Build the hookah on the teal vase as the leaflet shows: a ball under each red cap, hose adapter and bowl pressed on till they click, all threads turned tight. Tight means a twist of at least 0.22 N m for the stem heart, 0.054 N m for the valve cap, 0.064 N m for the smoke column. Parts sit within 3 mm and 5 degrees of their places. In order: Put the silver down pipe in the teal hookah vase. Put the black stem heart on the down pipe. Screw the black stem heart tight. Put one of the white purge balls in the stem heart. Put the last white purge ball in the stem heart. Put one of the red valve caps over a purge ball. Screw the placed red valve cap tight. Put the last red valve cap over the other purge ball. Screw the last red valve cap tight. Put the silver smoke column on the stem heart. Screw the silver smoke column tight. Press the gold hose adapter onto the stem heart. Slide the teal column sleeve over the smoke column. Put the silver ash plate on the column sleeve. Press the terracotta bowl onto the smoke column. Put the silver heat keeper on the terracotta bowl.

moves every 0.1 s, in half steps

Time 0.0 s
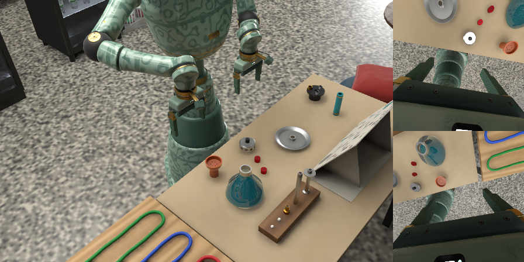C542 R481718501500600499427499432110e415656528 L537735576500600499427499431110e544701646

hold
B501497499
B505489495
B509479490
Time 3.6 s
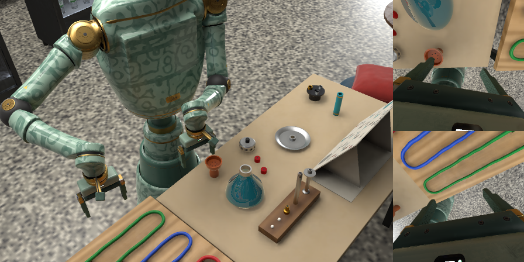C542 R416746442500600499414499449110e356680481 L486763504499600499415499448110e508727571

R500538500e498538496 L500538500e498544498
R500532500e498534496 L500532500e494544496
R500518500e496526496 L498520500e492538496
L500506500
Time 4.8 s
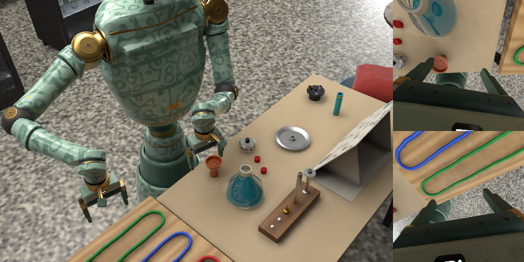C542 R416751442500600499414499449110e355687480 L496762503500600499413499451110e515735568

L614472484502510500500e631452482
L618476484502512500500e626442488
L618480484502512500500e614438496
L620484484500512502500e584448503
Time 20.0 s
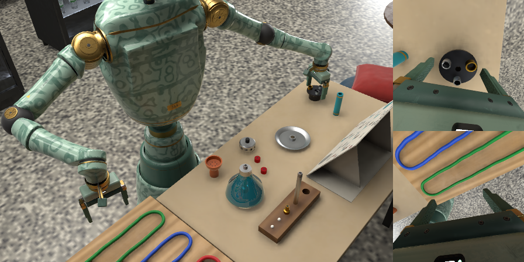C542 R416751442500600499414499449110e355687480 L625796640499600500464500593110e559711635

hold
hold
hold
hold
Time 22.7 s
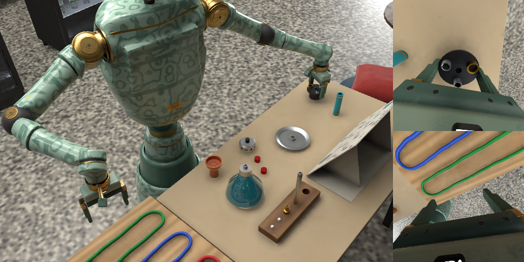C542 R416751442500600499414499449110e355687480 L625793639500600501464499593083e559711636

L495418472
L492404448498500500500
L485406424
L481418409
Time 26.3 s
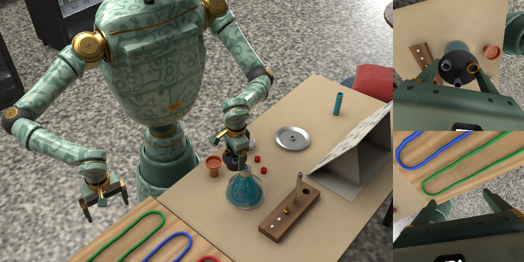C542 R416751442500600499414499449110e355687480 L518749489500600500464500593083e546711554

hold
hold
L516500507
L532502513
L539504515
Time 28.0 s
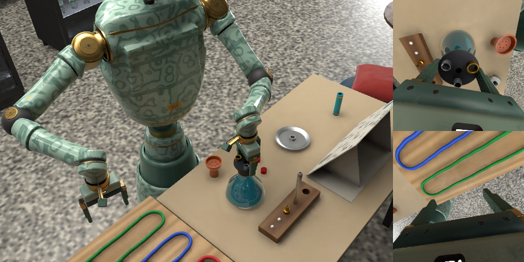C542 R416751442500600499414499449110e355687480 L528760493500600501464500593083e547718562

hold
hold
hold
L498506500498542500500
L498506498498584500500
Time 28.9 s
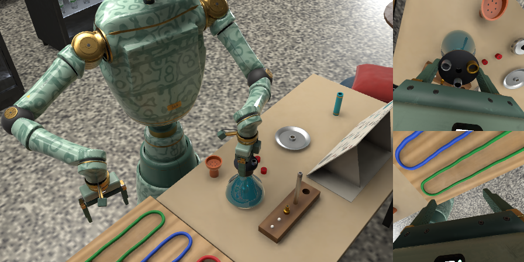C542 R416751442500600499414499449110e355687480 L528761493500600500539500592083e547718562

L498506500500604500500
L496506500500602502500
L496506500502604502500e494506500
L496506500502604502500
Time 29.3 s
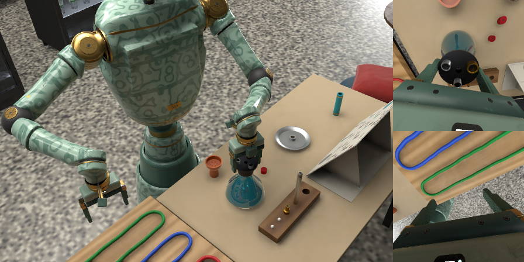C542 R416751442500600499414499449110e355687480 L528761493500600500592500539083e547718562

L496506500502604502500
L496506500500604502500
L496506500500604502500
L496506500502596502500
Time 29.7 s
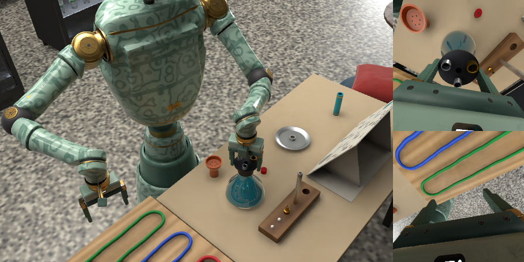C542 R416751442500600499414499449110e355687480 L528761492501600499590499456083e547717562

L498506500502562502500e494506502
L498506500500524502500
hold
hold
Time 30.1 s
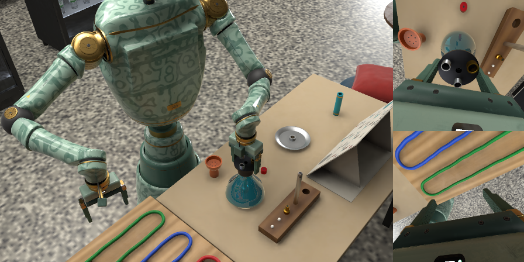C542 R416751442500600499414499449110e355687480 L527761493501600499574499433083e546718562

L498506500502500502519
hold
hold
hold
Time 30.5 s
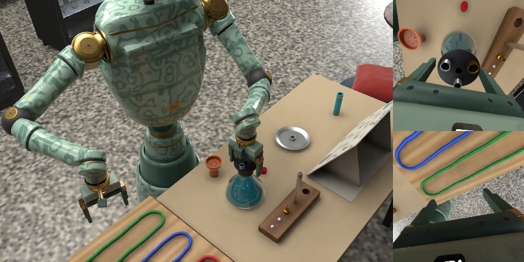C542 R416752442500600499414499449110e355687480 L527762492500600500574500433102e546718562

L500498502500494500500
L500500502500458500500
L500500502498418500500
L500498502498400498500
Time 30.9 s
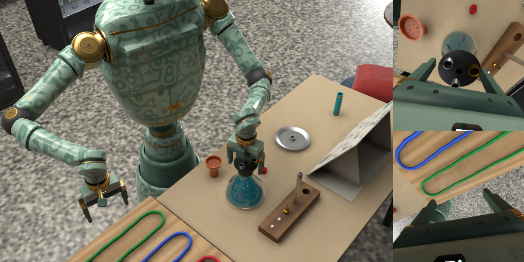C542 R416751442500600499414499449110e355687480 L527762492500600500591500458102e547718562

L500498502500396498500e498500500
L500498500500396500500
L500498500500396500500
L500498502500396498500e498502500
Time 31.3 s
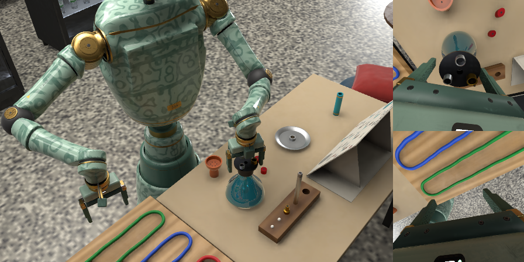C542 R416751442500600499414499449110e355687480 L527761493500600500594500534102e547718562

L500498502500396498500
L500498502498396500500
L500498500498398500500
L500500502500398498500e498502500
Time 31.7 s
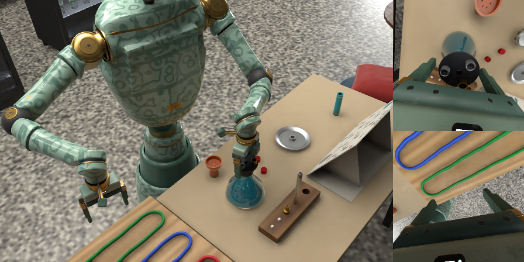C542 R416751442500600499414499449110e355687480 L527761493500600499544501590102e547718562

L500498500500396498500
L500498500500396500500
L502498502500396500500
L500498502500396500500e498502502
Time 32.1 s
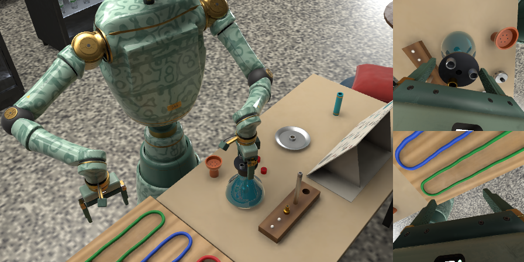C542 R416751442500600499414499449110e355687480 L527761493500600500469500595102e547717562

L500498502500396498500
L500498502500396498500
L500498500500402500500
L500498500498438500500
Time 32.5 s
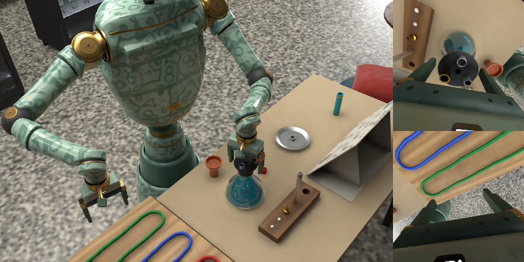C542 R416751442500600499414499449110e355687480 L527761493500600500416500555102e547717562

hold
L500500502500498500500
hold
hold
hold
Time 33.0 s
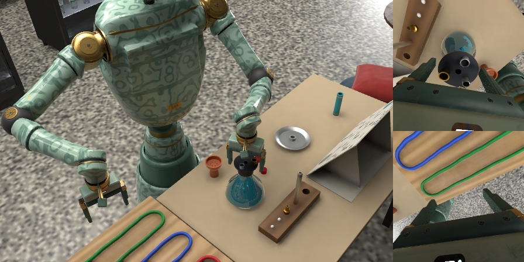C542 R416751442500600499414499449110e355687480 L528761493500600500408500539102e548717562

L498498500500500500460
L498498500500500500460
L500500500500500500460
L500500502500500500490
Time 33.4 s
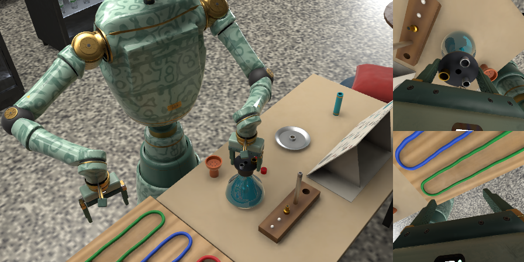C542 R416751442500600499414499449110e355687480 L528761493500600500408500539083e547717562

L500500502500524500490e494506502
L500502502500564500490
L498504502500594500500
L500506502500602500500
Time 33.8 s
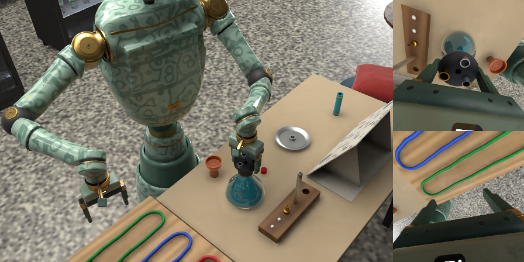C542 R416751442500600499414499449110e355687480 L528761493500600499430501572083e547718562

L500508500502606502500
L500510500502604500500e494506500
L500510502502604500500e494508502
L500510500502604502500e496504502
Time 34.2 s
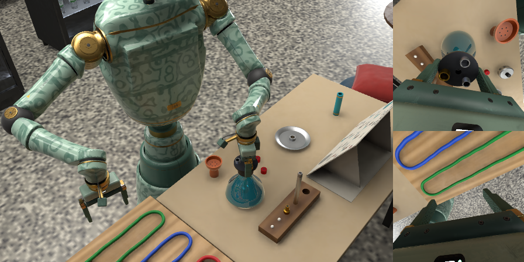C542 R416751442500600499414499449110e355687480 L527761493501600499501501600083e547718562

L500510500502604502500e498502500
L500510500502606500500e498502500
L500510500502604500500e498502500
L500510500502604500500e498502500
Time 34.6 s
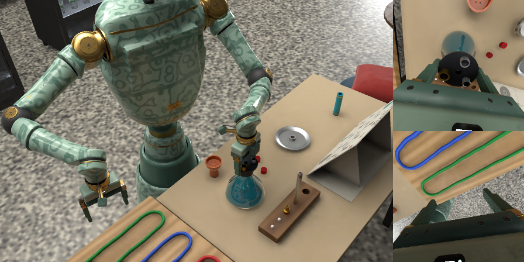C542 R416751442500600499414499449110e355687480 L528761493500600499570501571083e547718563

L500510500502606500500e498502500
L500510500502604500500e496502498
L500510500502602500500e496502498
L500510498502604500500e496502498
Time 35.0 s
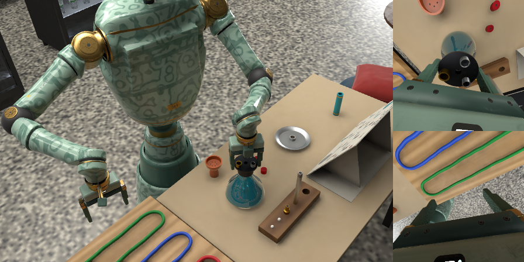C542 R416751442500600499414499449110e355687480 L528761493500600499600500501083e547718563

L498510498502604500500
L498510500502604500500
L498510500502582500500
L498510500500540500500
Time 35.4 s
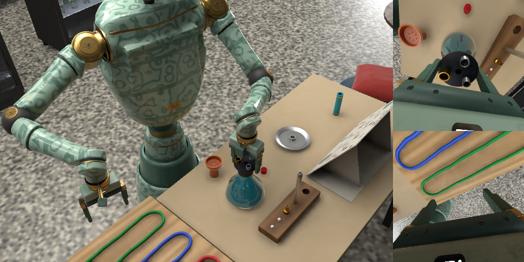C542 R416751442500600499414499449110e355687480 L528761493500600500576500435083e548717562

hold
hold
L498510500500500500519
hold
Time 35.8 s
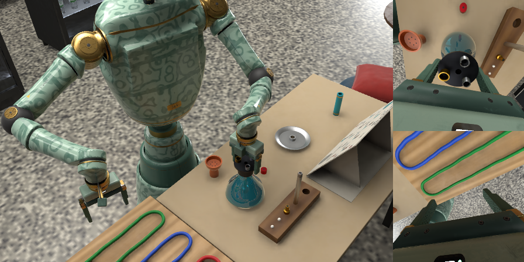C542 R416751442500600499414499449110e355687480 L528761493500600500573500432087e548717562

hold
hold
L498498500500492500500
L500498500500456500500
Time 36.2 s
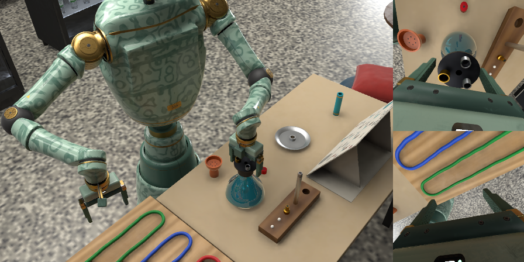C542 R416751442500600499414499449110e355687480 L527763493500600500575500433102e547718562

L500498500500418500500e496502500
L500498502500400498500
L500498502500396498500
L500496500498396498500
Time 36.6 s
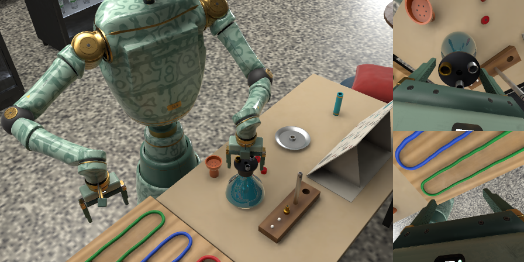C542 R416751442500600499414499449110e355687480 L527762493500600500600500495102e547718562

L500498500498396500500e498504502
L500498500500398500500
L500498502500396498500
L500498500500396498500
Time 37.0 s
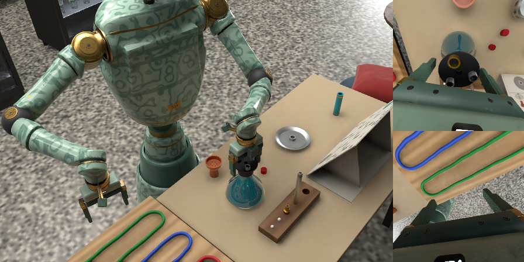C542 R416751442500600499414499449110e355687480 L527762493500600500575500566102e547718562

L500498502500396500500e498502500
L500498502500394500500
L500498500500396498500
L500498500500396498500
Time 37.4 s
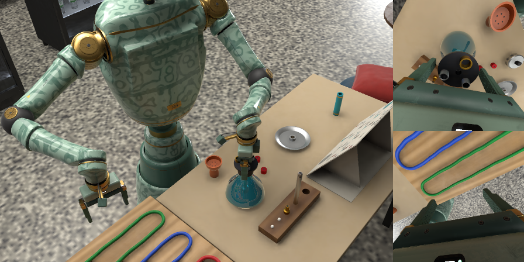C542 R416751442500600499414499449110e355687480 L528762493500600500507500600102e547717562

L498498500498396500500e498504500
L500498502498396500500
L500498502500396500500
L500498500500396498500
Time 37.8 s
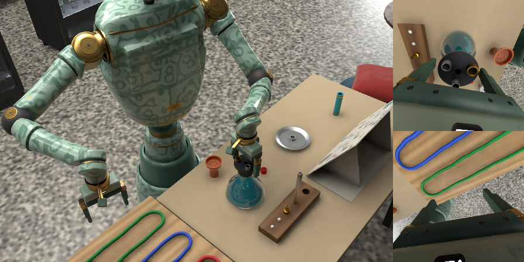C542 R416751442500600499414499449110e355687480 L528761493500600500436500576102e547718563

L500498500500402498500e496500498
L500498500500438500500
hold
hold
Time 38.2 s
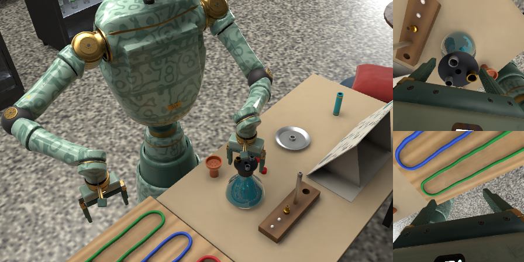C542 R416751442500600499414499449110e355687480 L528761493500600500408500539102e547718562

L500498502500500500500
hold
hold
L500500500500500500460
L500500500500500500460
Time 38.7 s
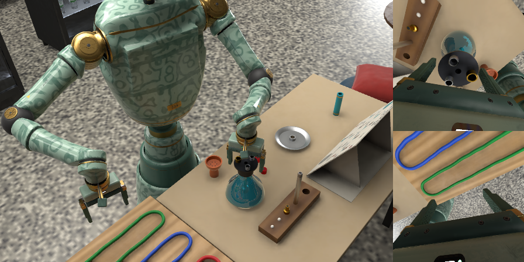C542 R416751442500600499414499449110e355687480 L528761493500600500408500539097e547718562

L498500500500500500460
L498500502500500500490
L498500502500508500490
L498500502500544500490
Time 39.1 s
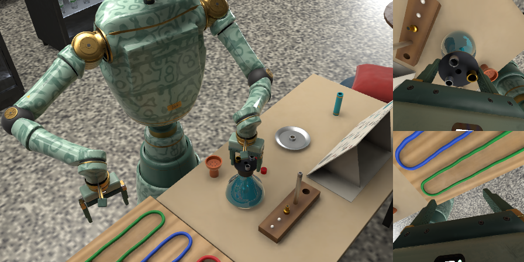C542 R416751442500600499414499449110e355687480 L528761493500600500409500540082e547718562

L498502500500582500500
L498504500500600502500
L498506502500604502500e496506502
L498508502502604502500
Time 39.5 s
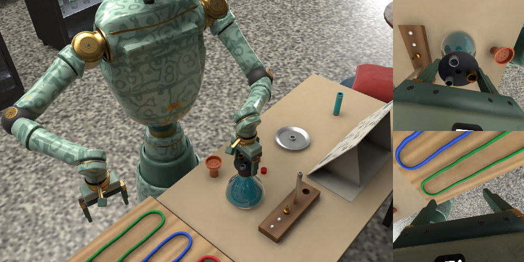C542 R416751442500600499414499449110e355687480 L528761493500600499445501584082e547718563

L498508502502604500500
L500510502502604500500
L500510500502604502500
L500510500502604502500e494506500
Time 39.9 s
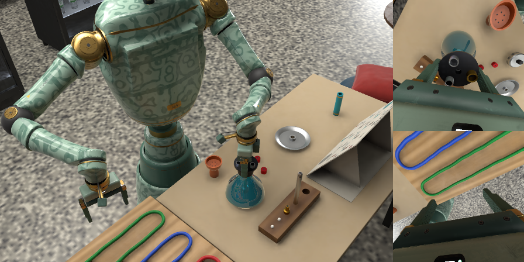C542 R416751442500600499414499449110e355687480 L528761493500600499528501596082e548717563

L500510500502604500500
L500510500502604500500
L500510500502606500500
L500510500502604500500
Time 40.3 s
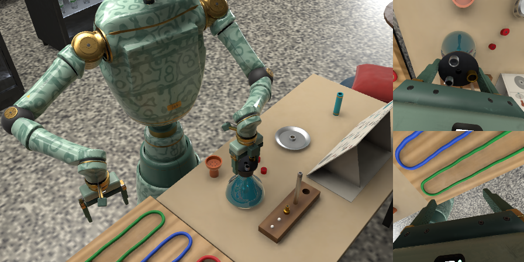C542 R416751442500600499414499449110e355687480 L528761493500600499582501558082e548717563

L498510500502604500500e494504498
L498510500502606500500e492506498
L498510500502606500500e494504498
L498510500502604500500e496502498
